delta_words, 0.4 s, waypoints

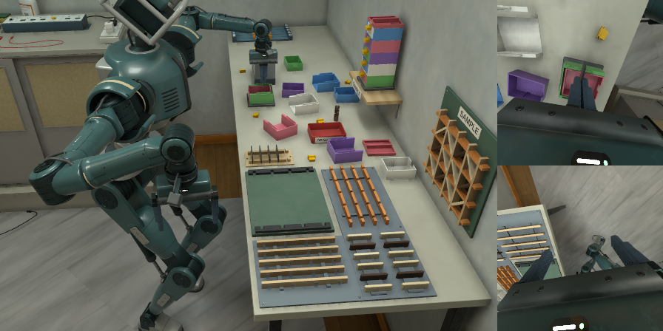R -144 714 775, 1 100 0, -98 1 -18, 110. L 51 843 1761, 1 100 -9, -100 1 -4, 2. Base. Camera 960, -1 59 81, 100 1 0

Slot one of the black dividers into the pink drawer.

R right 0 tipaway 0 L left 6 down 22 away 34 tipaway 0 close 1 B500500500
